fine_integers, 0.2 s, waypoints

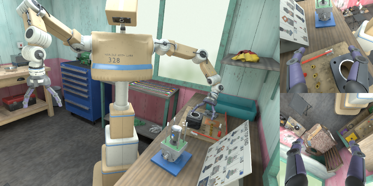R 374 -415 1169, 0 0 -100, 0 100 0, 126, tips 0 -74 146, 0 74 147. L 282 527 1004, 40 -65 -65, -85 -53 0, 123, tips 0 71 146, 0 -69 147. Base. Camera 1139 -139 1519, -91 22 -36, 22 97 6
37379,-41499,116862,-18,-31376,-9,12610,0,-7441,14611,0,7366,14673,28190,52700,100415,22159,-12294,10188,12346,0,7072,14598,0,-6934,14700,0,0,0

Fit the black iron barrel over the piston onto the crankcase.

37237,-41448,116947,-12,-31393,-2,12610,0,-7436,14613,0,7360,14675,28096,52696,100400,22149,-12288,10205,12331,0,6983,14614,0,-6908,14715,2338,-2121,1073
